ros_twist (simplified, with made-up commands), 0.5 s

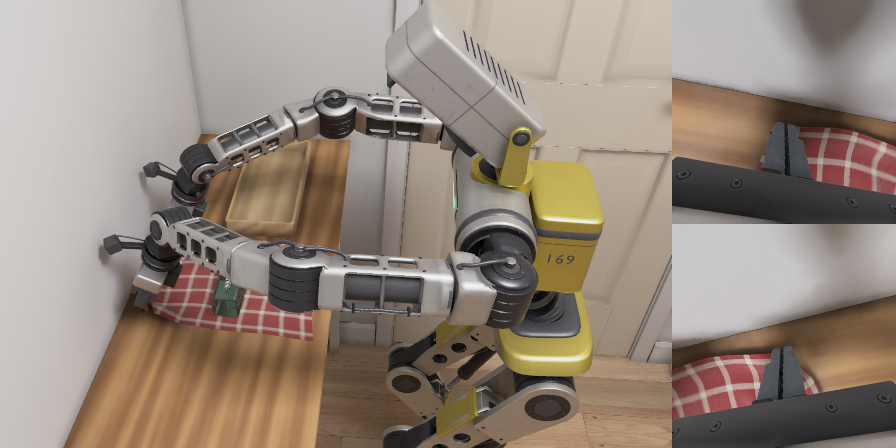R 680 -77 36, 43 0 -90, 2 -100 0, 2. L 676 109 35, 42 0 -91, 1 -100 0, 2. Base. Camera 213 934 952, 9 -76 -64, -99 -11 0

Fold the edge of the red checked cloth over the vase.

right_twist: {linear: {x: -0.030, y: 0.001, z: 0.034}, angular: {x: 0.00, y: 0.00, z: 0.00}}
right_gripper: {position: 0.005}
left_twist: {linear: {x: -0.029, y: 0.000, z: 0.034}, angular: {x: 0.00, y: 0.00, z: 0.00}}
left_gripper: {position: 0.005}
cmd_vel: {linear: {x: 0.000, y: 0.000}, angular: {z: 0.000}}
